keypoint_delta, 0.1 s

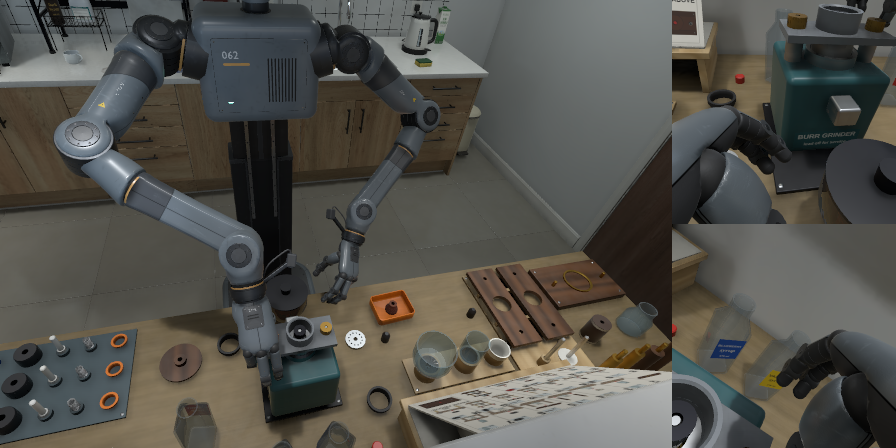R -72 701 370, 6 100 1, 26 0 -97, 62, tips 11 12 124, 27 90 125, 6 90 125, -13 40 66. L 33 805 631, -61 77 -18, -36 -7 93, 70, tips 17 -4 123, 27 -90 125, 6 -90 124, -13 -40 67. Base. Camera 915, 6 68 73, 100 -8 0

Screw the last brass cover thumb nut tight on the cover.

R508500509496500518506501482t507481499i500500500m500500500r500500500 L502499502501500499501500499t500499500i500500500m500500500r500500499
